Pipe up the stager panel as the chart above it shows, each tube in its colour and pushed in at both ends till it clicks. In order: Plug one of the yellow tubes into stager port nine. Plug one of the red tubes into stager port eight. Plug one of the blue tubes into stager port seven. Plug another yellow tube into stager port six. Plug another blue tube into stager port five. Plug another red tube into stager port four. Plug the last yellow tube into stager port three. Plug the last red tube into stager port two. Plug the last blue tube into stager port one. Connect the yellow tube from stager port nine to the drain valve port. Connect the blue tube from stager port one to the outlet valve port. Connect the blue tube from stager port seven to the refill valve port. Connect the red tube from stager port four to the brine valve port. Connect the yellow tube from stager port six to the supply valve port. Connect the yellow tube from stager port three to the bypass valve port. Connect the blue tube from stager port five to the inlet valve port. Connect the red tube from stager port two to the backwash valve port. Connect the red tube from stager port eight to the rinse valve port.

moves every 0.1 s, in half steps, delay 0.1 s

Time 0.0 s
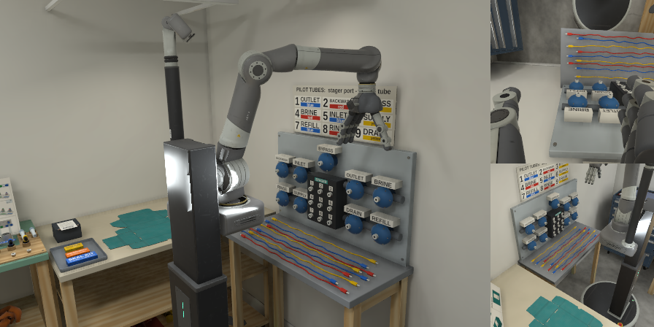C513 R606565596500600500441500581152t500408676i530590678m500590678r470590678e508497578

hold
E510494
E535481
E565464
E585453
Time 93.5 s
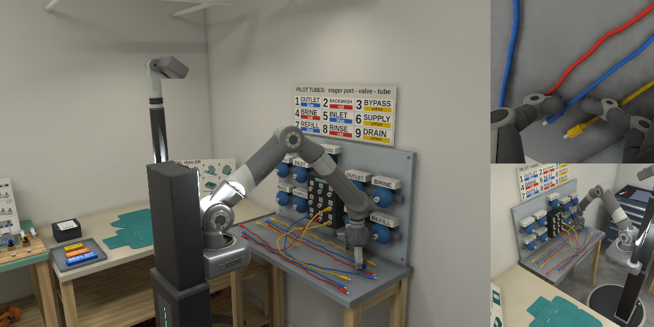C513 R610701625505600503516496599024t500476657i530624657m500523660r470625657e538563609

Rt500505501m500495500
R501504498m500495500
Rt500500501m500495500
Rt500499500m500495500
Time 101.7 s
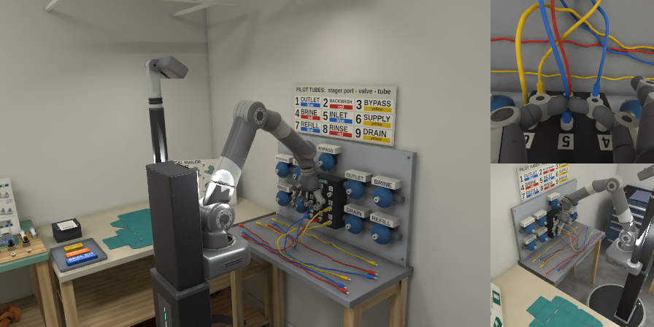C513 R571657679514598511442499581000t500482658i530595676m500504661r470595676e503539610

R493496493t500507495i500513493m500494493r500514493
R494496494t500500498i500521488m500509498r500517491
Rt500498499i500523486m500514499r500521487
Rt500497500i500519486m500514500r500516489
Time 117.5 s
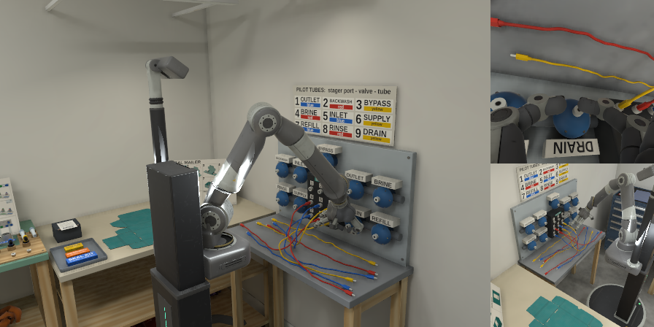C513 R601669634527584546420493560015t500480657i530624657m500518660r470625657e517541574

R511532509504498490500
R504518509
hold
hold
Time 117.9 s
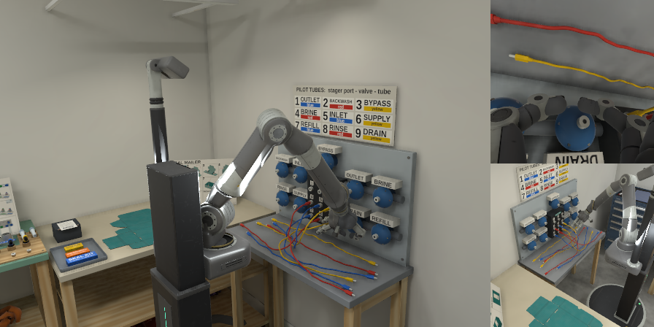C513 R602674635530582548420495559015t500480657i530624657m500518660r470625657e522545568

R500500500
R502504501
R502518501502494504500
R502536504504486505500
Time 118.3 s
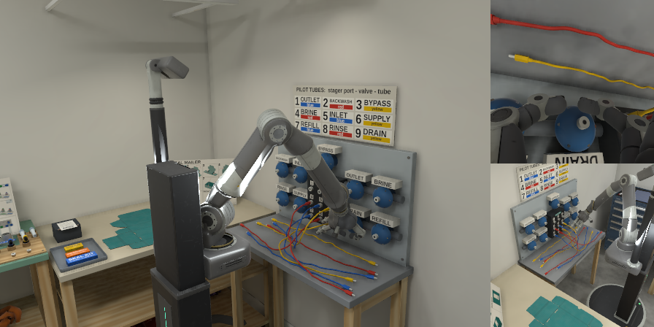C513 R602675635528582549418494558015t500480657i530624657m500518660r470625657e524547567

R510554511505480508500
R516562519507476511500
R521556539505474515500e575582481
R525548546503476514500e570582497
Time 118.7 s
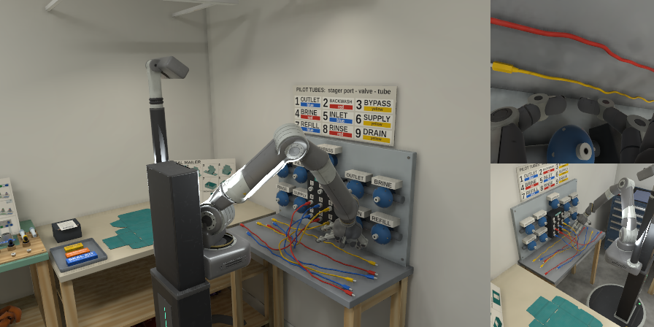C513 R605687639515582555411486544015t500480657i530624657m500518660r470625657e535557561

R525546544503482511500e561576505
R522546537502490508500e548570502
R515540521501496503500e534554495
R506530509e519536488
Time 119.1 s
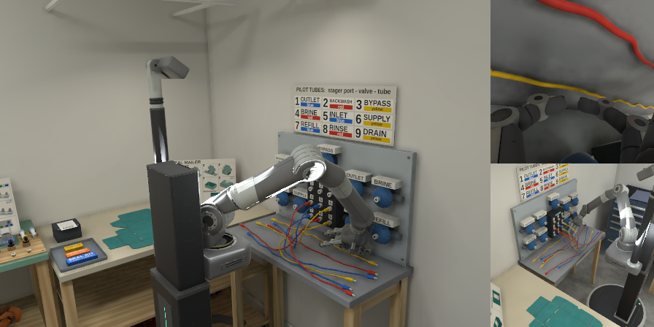C513 R610698648501582557408478532015t500480657i530624657m500518660r470625657e551578561

R498514499e506518483
R489504491e497504482
R481504486t500499501e494500480
R476502483e491498473
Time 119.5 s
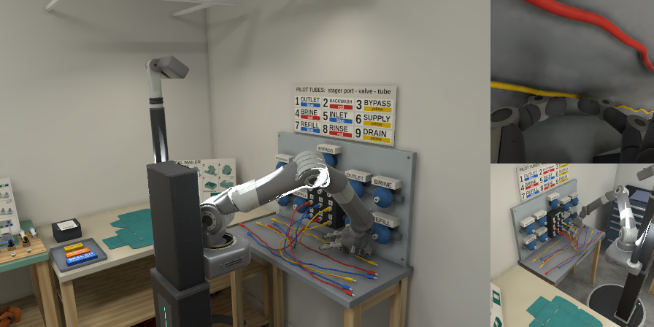C513 R609699648502582557408479532014t500480657i530624657m500518660r470625657e551579558

R469502478e489500465
R464504475e486500458
R463504472e484502457
R468498476t500499502e484498462
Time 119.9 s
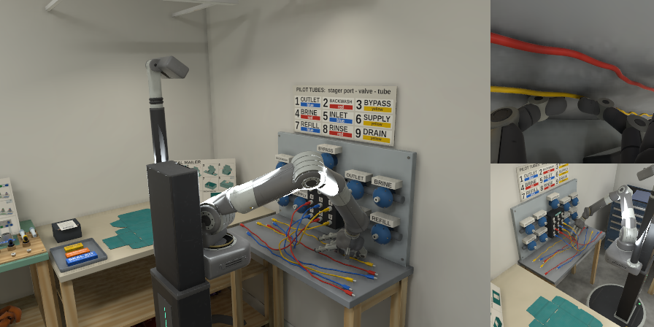C513 R602699643502582557408480533014t500480657i530624657m500518660r470625657e548579551

R484476488501502503500
R499454494501504503500t500499501
R502454489497510501500
R502466478494520501500t500500499
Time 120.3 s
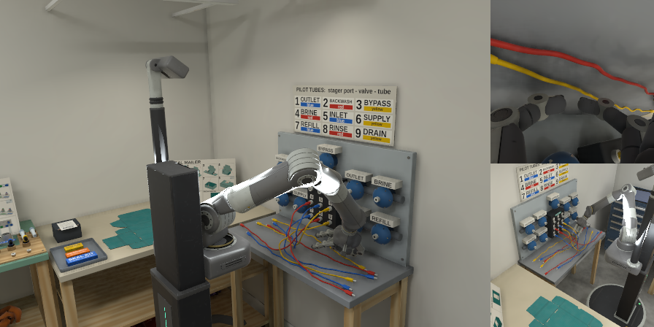C513 R600692639504582557409479537015t500479659i530624657m500518660r470625657e543572546

R499480467493528500500
R499488460491534499500
R499492457490536501500
R499494457490536501500
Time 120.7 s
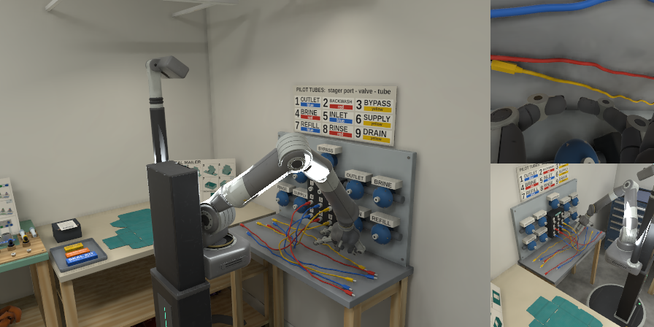C513 R600689632516585550420482557015t500479658i530624657m500518660r470625657e537563549

R499494457490536501500
R497494458489536503500
R497494463491534504500
R498494466491534504500
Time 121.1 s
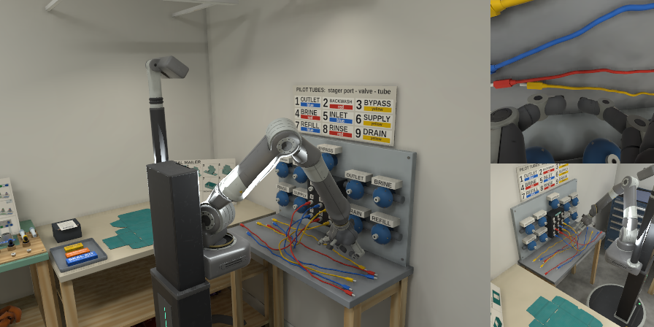C513 R600688621527589537442485580015t500479658i530624657m500518660r470625657e528550561

R499494467491536504500
R499492471492536505500
R500492474492536505500
R499492476492536505500
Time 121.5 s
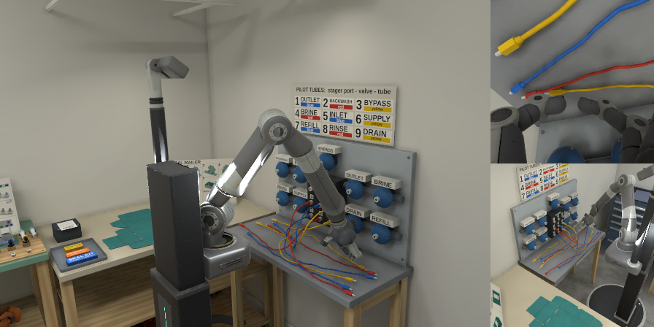C513 R600686615532591525463488592015t500479658i530624657m500518660r470625657e523545571

R500490481492536505500
R501490484492536505500
R503488488495536504500
R502488489495538504500
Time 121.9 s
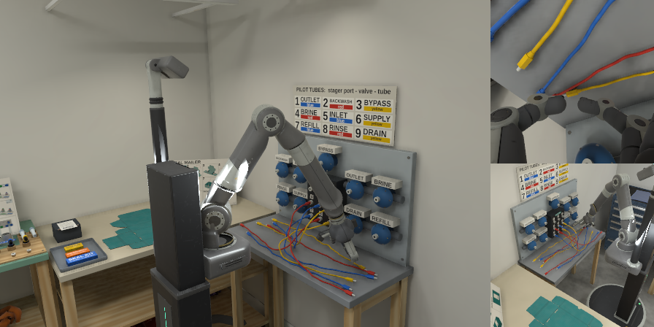C513 R600684610534593511495491599015t500479658i530624657m500518660r470625657e517541589

R502488489494538506500
R503488495494536506500
R503488495497534505500
R505486496497534505500
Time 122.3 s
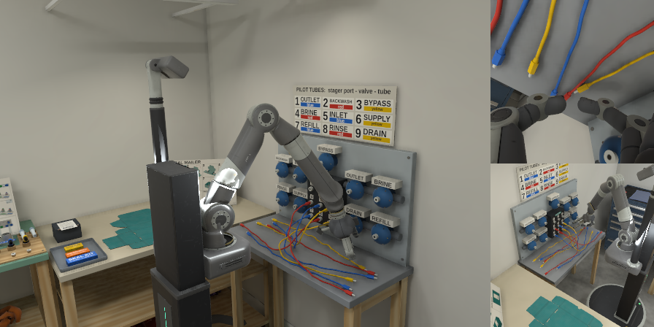C513 R601681608532595500520493598015t500479658i530624657m500518660r470625657e514541599

R504488498498528503500
R502492501499518502500e491506530
hold
R500500500
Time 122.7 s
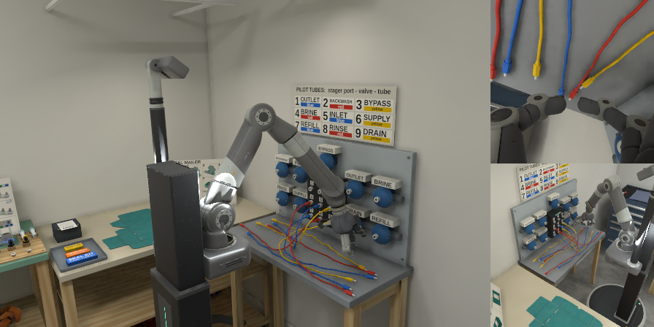C513 R601679607530595494538494592015t500479658i530624657m500518660r470625657e512542608

R501500498497500501500
hold
R501500503500500500500
R500504500t500499500m500502500
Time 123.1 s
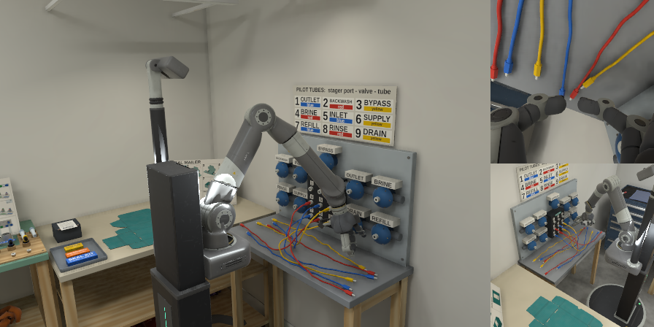C513 R601679608529595493538495592015t500479658i530624657m500518660r470625657e512543608

R501518498503506502500
R502534501507514504500
R507550504510520504500
R510558506510522504500
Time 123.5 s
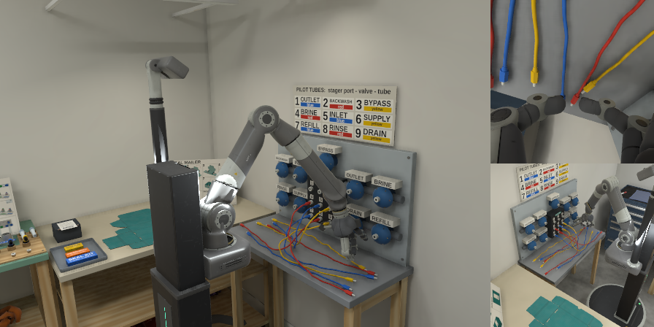C513 R602685608527596494545493589018t500479658i530624657m500520660r470625657e515544609

R519550514506520501500
R529540522503516499500
R538530530500508500500
R542522531500504500500
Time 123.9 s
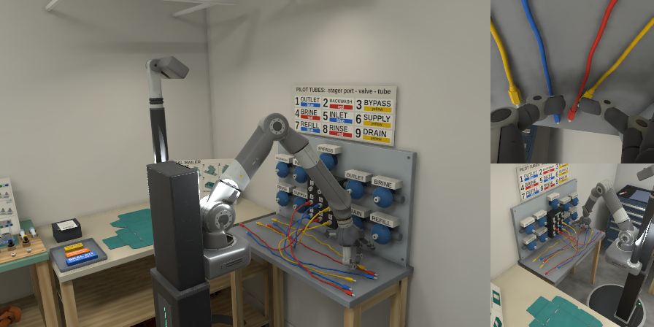C513 R608696612525597494557491581018t500478658i530624657m500520660r470625657e526555615

R530520521
R509518508
R480510490
R460502480
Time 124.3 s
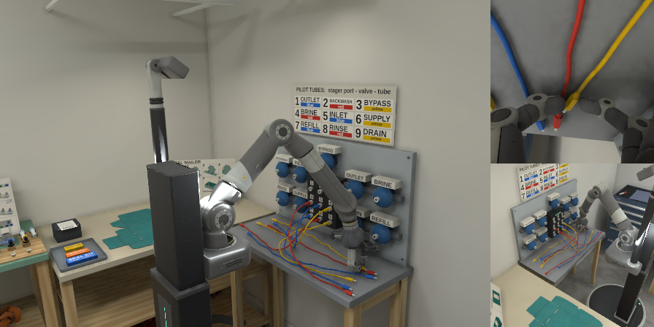C513 R610700614525597494558491581017t500479657i530624657m500520660r470625657e529558617

R467500484
R488502493
R511502505t500498501
R525500513
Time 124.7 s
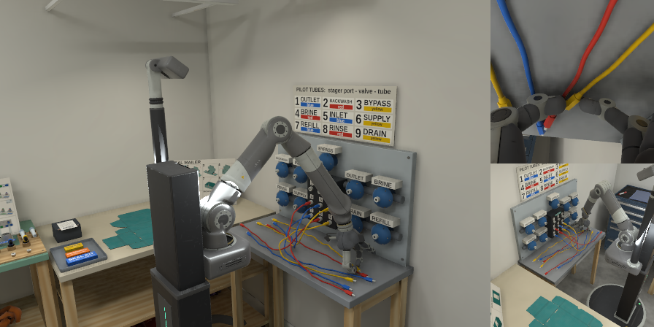C513 R607699613525597494558490581017t500479657i530624657m500520660r470625657e527556616

R533502518
R532502517
R521502511
R509502508
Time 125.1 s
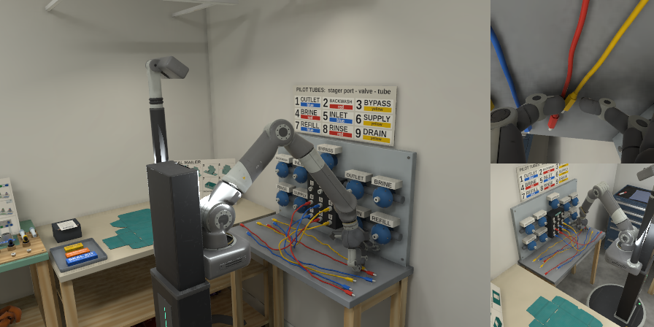C513 R613699616525597494558490581019t500478657i530624657m500520660r470625657e529559617

R491504511
R478506517t500499501
R475510522t500499502
R482512522
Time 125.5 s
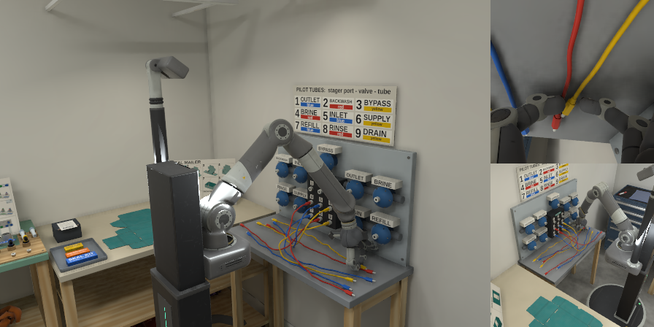C513 R611700618525597494558490581018t500478657i530624657m500520660r470625657e529559619

R489514514
R494514510t500498503
Rt500498504
hold
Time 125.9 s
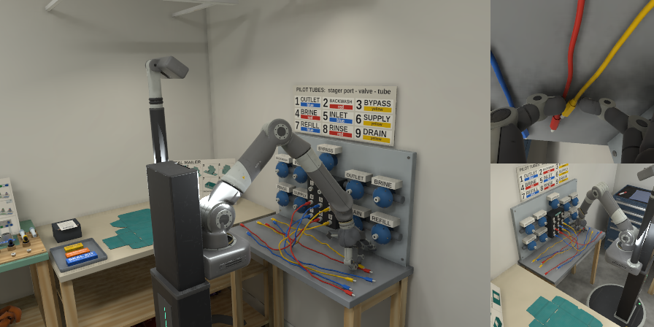C513 R610700620525597494558490581017t500479656i530624657m500520660r470625657e528559620

hold
Rt500497505
R496512507t500496503m500495500
R496510507t500497502
R497508505
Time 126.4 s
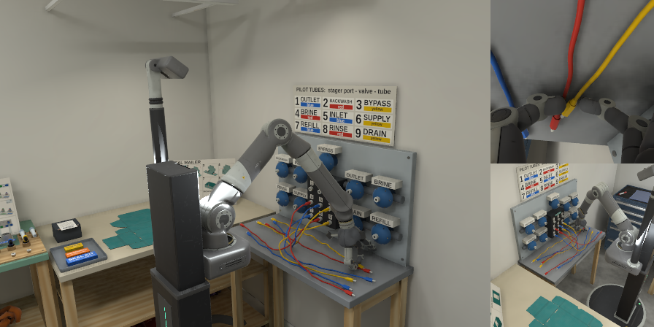C513 R609700620525597494558490581017t500479656i530624657m500519660r470625657e527559620

R495506504m500495500
Rt500498502m500495500
Rm500495500
R496508502m500495500
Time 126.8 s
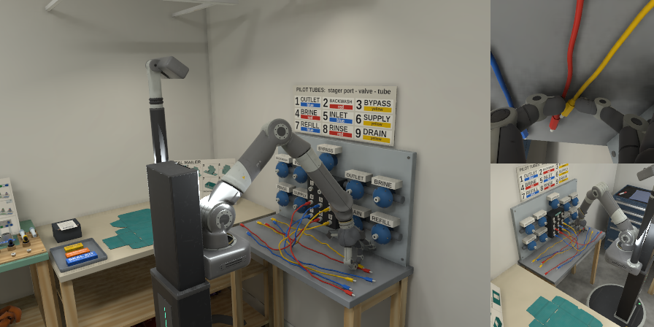C513 R609700620525597494558490581011t500478656i530624657m500513660r470625657e527559620

Rm500495500
Rm500495500
Rm500495500
R496508502m500495500
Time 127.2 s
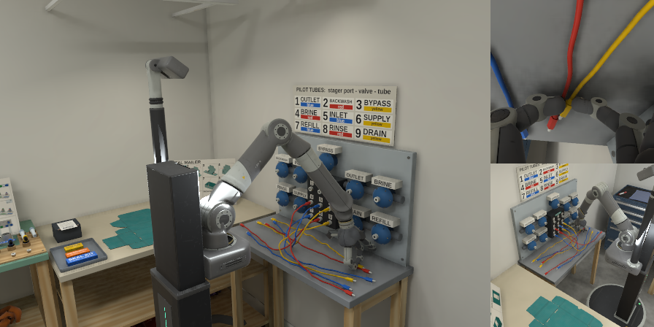C513 R609700620525597494558490581007t500478656i530624657m500508660r470625657e527559620

Rt500500502m500499500
R497510501t500504501i500498502m500495497r500498501
Rt500504500i500495504m500494496r500497503
Ri500494505r500496504
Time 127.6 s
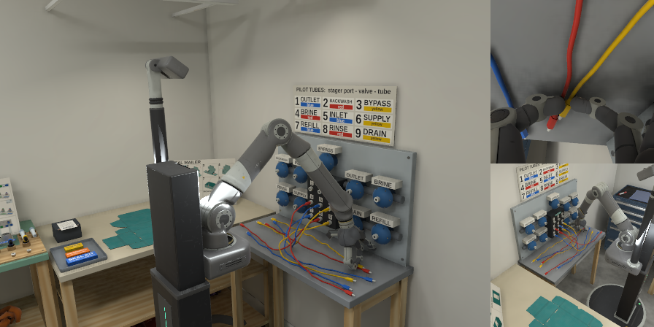C513 R609700620525597494558490581006t500478656i530624657m500508661r470624657e527559620

Rm500494497r500494505
Ri500496503r500497502
Rr500499501
Rr500498502
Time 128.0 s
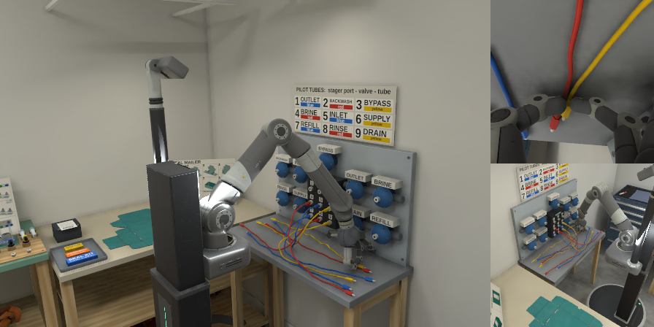C513 R609700620525597494558490581003t500480656i530618663m500507660r470618662e527559620

hold
Rr500499500
hold
hold
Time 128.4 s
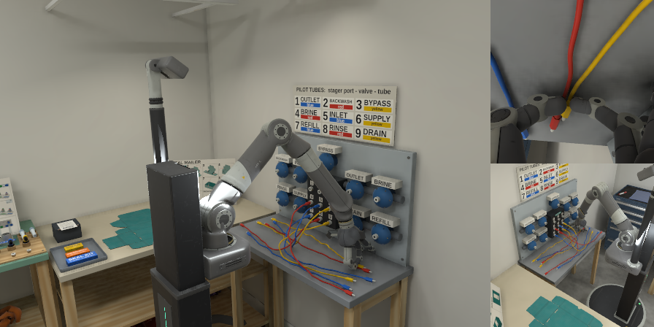C513 R609700620525597494558490581003t500480656i530617663m500507660r470617664e527559620

hold
Rt500502501m500496498r500503498
R497506501t500501501i500503497m500502499
R497504501t500500502i500507494m500509500r500512490
R497502501i500508494m500511500r500509492
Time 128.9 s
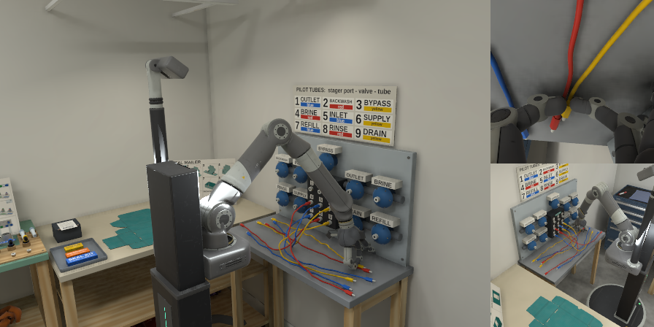C513 R609700620525597494558490581003t500480656i530617663m500507660r470615665e527559620

R496500502m500511501r500507493
R494496501t500498503m500506501r500503497
R489488503502500504500m500502500
R479480508505500508500
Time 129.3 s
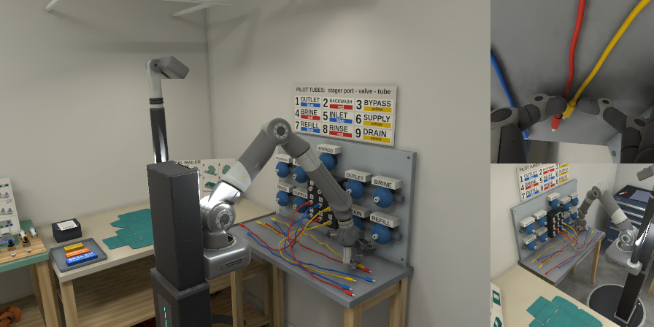C513 R608699621524597494558490581015t500480658i530625657m500519660r470624657e526557619

R461484521505504510500
R446492535505508515500t500501499
R445504543507508516500e485496512
R453512542508504514500
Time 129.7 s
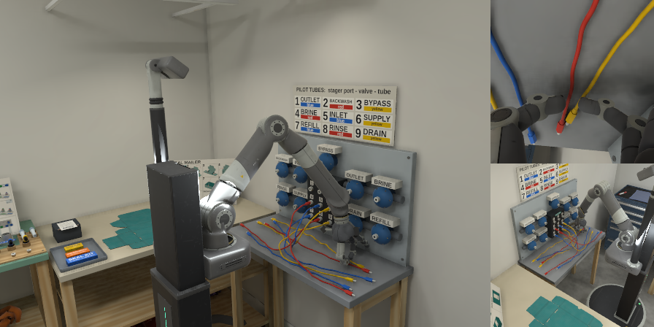C513 R600696625517599497561492579016t500479659i530625657m500518660r470625657e523554619

R469522528504502509500
R484526511
R489518503
R488506493
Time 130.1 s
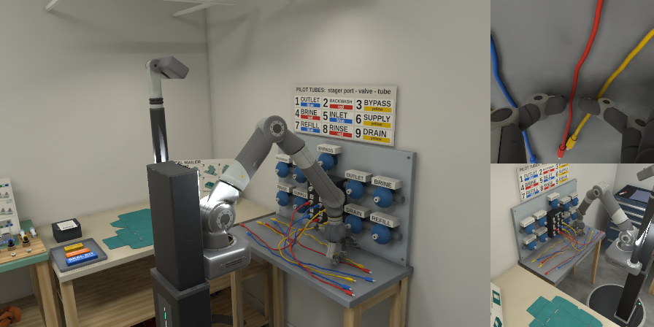C513 R592701631510599499563494577015t500480657i530625657m500518660r470625657e523556621

R479502485
R473502479
R471502478t500498501
R473502479t500498502
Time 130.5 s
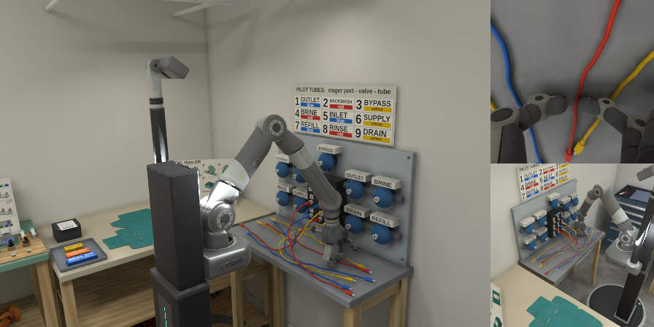C513 R588701629510599500563494577014t500481657i530625657m500518660r470625657e522554619

R481502486
R491498492t500497502
R501480498t500497502
R507460500t500497502
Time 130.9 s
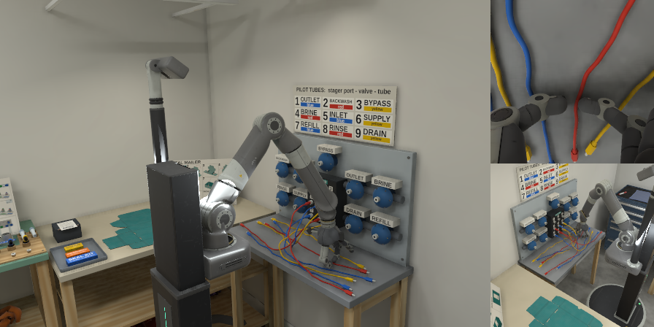C513 R584701626510599500563494577015t500481657i530625657m500518660r470625657e520552617

R512450491498498496500t500499500
R516450474494494494500t500501499
R520454453492490490500
R523458437490488486500
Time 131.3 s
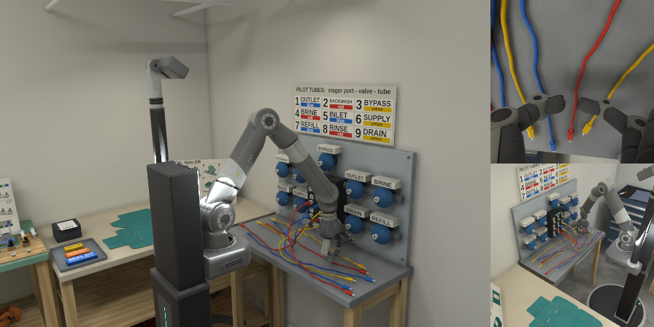C513 R587690622514599497560494580016t500479658i530625657m500518660r470625657e513545614

R523460429488486485500
R520464433488488485500
R517472447491490488500
R510480464494492491500
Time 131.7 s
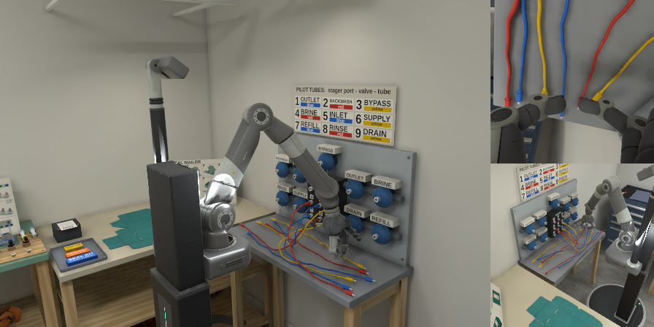C513 R592681607525596492551494586016t500479658i530625657m500518660r470625657e508541608

R507490481
hold
hold
hold
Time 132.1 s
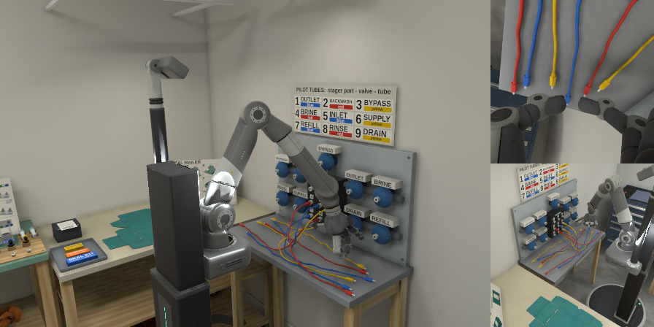C513 R594679603528596491549494587016t500479658i530625657m500518660r470625657e507540607

R508514517501506506500
R518532535505510510500
R529548551508514514500
R536552560510516518500
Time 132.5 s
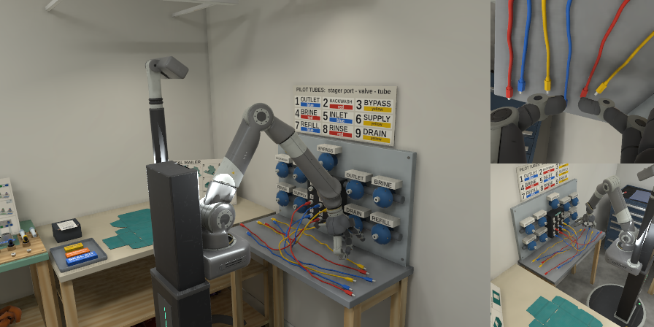C513 R595683607524597491553495585016t500479658i530625657m500518660r470625657e512543610

R545546561513516520500e571558525
R552536553514516518500e566558515
R539536536511512512500e553548505
R522542518507508504500e539536501
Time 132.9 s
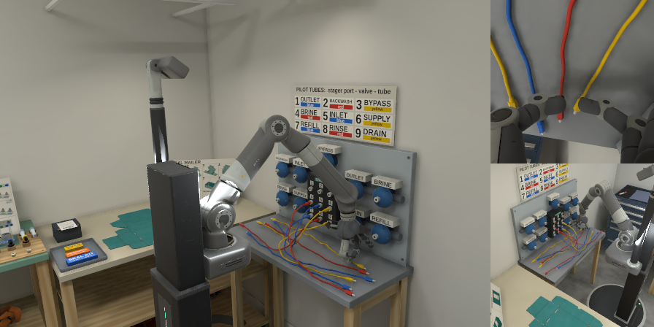C513 R606694621507600498565497576016t500479658i530625657m500518660r470625657e530559617

R509538508e526524500
R503528502503500499500e516516501
R501514498e507508500
Re502502497
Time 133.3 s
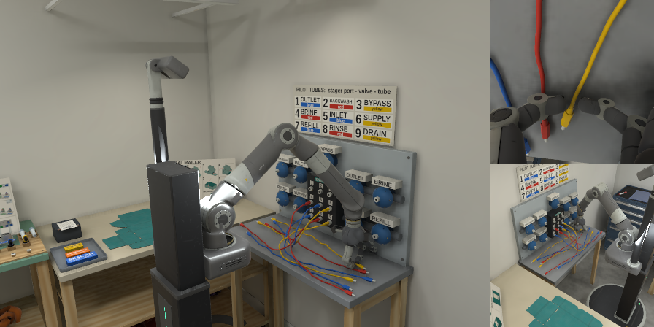C513 R608701623506600500567496574015t500480657i530625657m500518660r470625657e533563617

Rt500500501
hold
Rt500504501m500496500
Rm500495500
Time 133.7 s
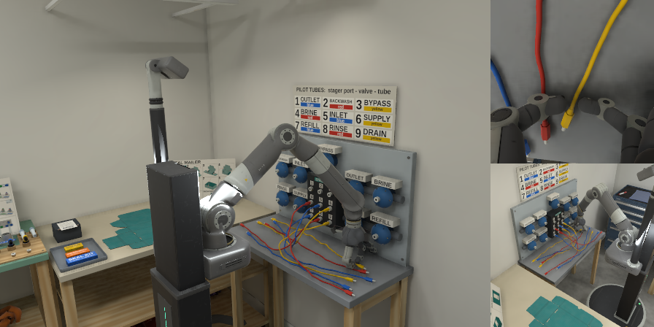C513 R608701623506600500567496574015t500480657i530625657m500518660r470625657e533563617

R502504497t500505500
Rt500499500m500495500
Rm500495500
Rm500495500
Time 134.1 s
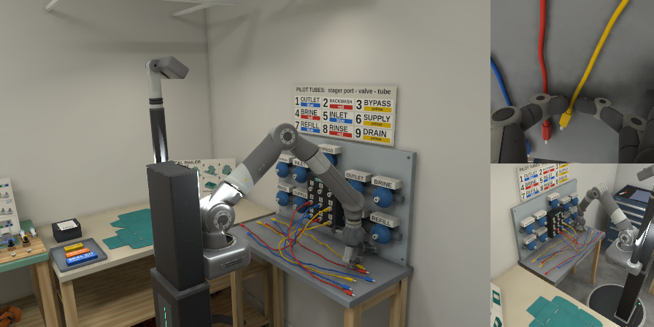C513 R608701622506600500567496574007t500482657i530625657m500513660r470625657e533563617

Rm500495500
Rm500495500
R501504498m500495500
Rm500495500
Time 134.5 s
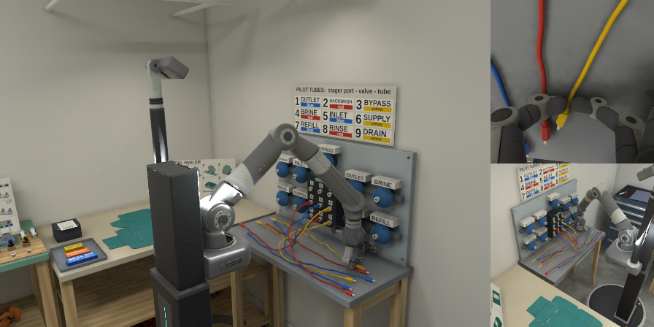C513 R608701623506600500567496574004t500481657i530625657m500508660r470625657e534563617

Rt500503500m500497498
Rt500508497i500497503m500489493r500494505
R499506497t500513494i500493506m500483488r500493506
Rt500514494i500491508m500481487r500493506
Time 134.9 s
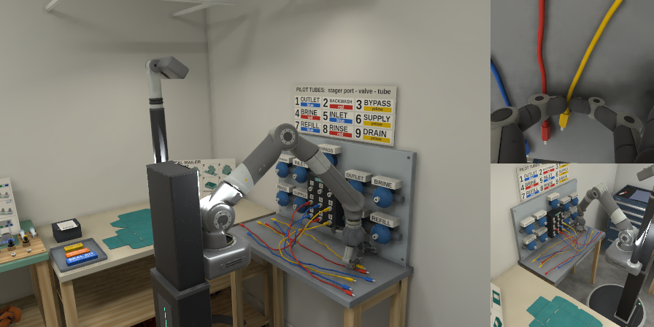C513 R608701623506600500567496574000t500482657i530623658m500505659r470622659e534563617

Rt500513494i500492507r500492506
Rt500513494i500492506m500483488r500492506
Ri500491506m500482488r500492506
Ri500492506r500492505
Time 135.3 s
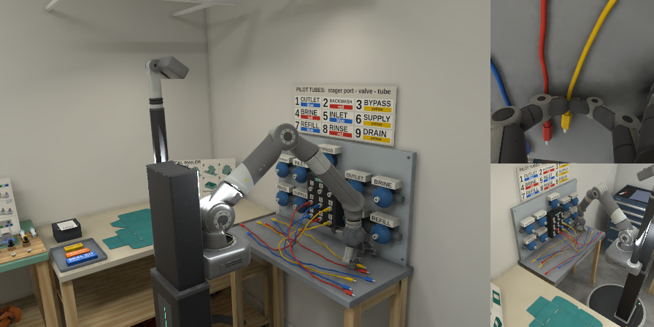C513 R608701622506600500567496574000t500484656i530616664m500503659r470613666e534563617

Ri500492506r500492505
Ri500492505r500492505
Rt500513494i500494504r500492505
R498498499r500492505
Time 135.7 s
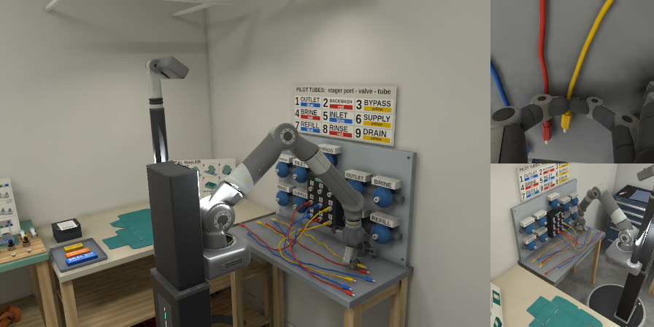C513 R608701623507600501567494574000t500485657i530612667m500503659r470608670e534562616

R497476498i500493505r500492505
R491450495497498501500m500481487r500493504
R475432487502492497500
R459428482507482493500t500513493i500501499m500480486
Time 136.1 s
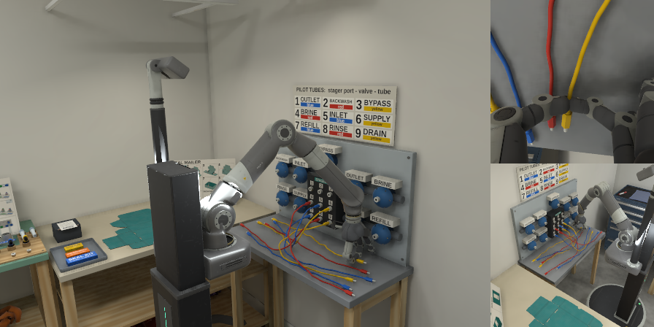C513 R607693622507600501565494575000t500485657i530606671m500504660r470600674e530559615

R447428479511476490500r500498501
R445428487511472490500
R453426497509468494500
R463426507508466495500r500499500
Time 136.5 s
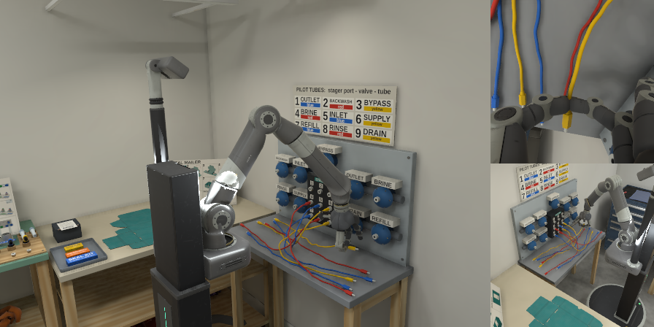C513 R594675619514598512546483587000t500486657i530603673m500504660r470598675e512540600

R471430517509466496500
R475432525508466498500r500499500
R477436530507466500500r500498501
R477442537506466501500r500497501
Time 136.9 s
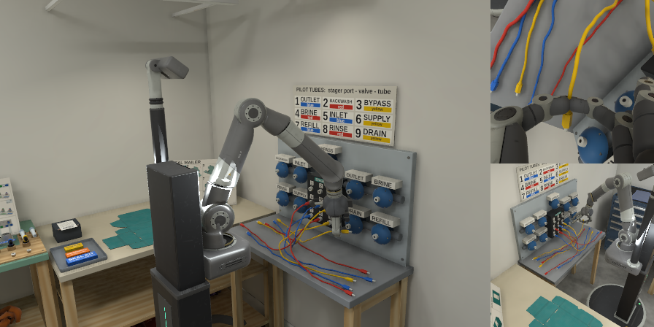C513 R589661623514597521524477594000t500486657i530603673m500504660r470597675e503535593

R474448543504466500500
R472454546504466500500
R468462548506466501500
R467468550506466501500
